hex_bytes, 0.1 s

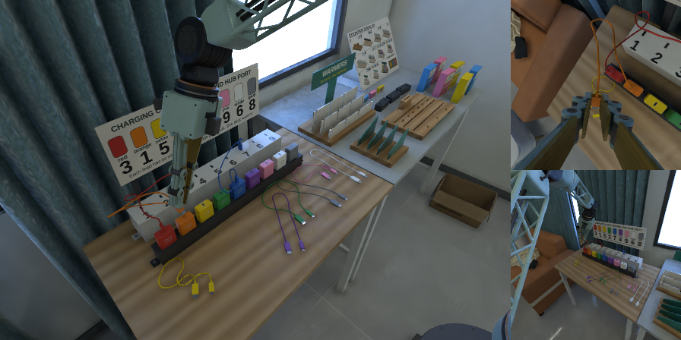R -190 503 478, -25 91 -34, 27 40 88, 16. Camera 744, -1 66 75, 100 2 0

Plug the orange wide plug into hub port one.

83987979282586872BFFF
